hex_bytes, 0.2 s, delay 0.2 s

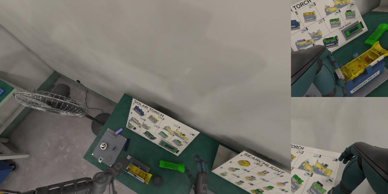R 239 764 -75, -19 64 74, 38 -65 66, 80, tips 15 -1 124, 21 94 125, 4 95 125, -12 95 122. L -110 902 -108, 16 98 -12, -60 0 -80, 16, tips 17 -25 107, 18 -67 108, 6 -45 64, -10 -43 57. Base. Head 6 69. Camera 1790, 0 93 36, 100 0 0

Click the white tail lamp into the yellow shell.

8008008008008008002AB800800800800800800800800800800800800800800800800800800CAD80084180B7FB7C97FF800800800800800800800800800800800
